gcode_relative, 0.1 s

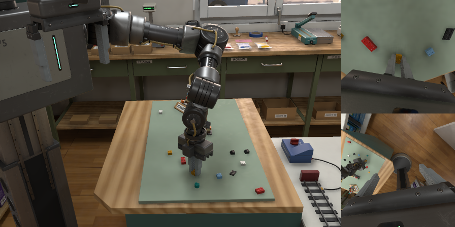R 455 -41 1362, 0 0 -100, 0 -100 0, 110. L 419 336 887, 0 -1 -100, 100 0 0, 15. Base. Camera 970 -316 1545, -63 63 -46, 72 70 -3

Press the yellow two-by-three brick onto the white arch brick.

T2 G91 G1 X0.0 Y0.2 Z1.7 A0.0 B0.0 C0.0 S6.8
